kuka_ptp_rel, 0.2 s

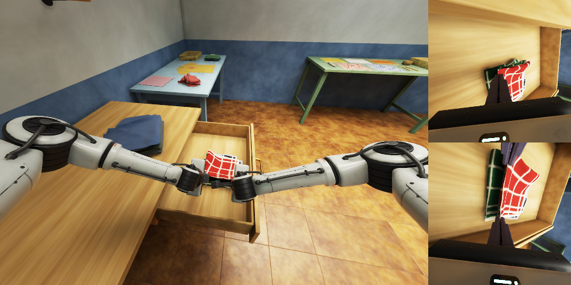R joints 77 24 -114 104 30 -73 21, 521 -103 728, 61 -8 -79, 77 -14 62, 2. L joints 87 17 -125 98 33 -54 13, 546 49 728, 61 -11 -79, 77 -14 62, 2. Torso joints 311. Base. Head 0 42. Camera 154 0 1287, 74 0 -67, 0 -100 0

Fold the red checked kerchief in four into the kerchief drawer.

R: PTP_REL {A1 -1.02, A2 -0.26, A3 -0.38, A4 0.60, A5 -1.24, A6 -0.79, A7 1.15}
R: GRIP(0.0)
L: PTP_REL {A1 -1.03, A2 0.31, A3 -0.24, A4 0.84, A5 -1.72, A6 -0.78, A7 1.16}
L: GRIP(0.9)
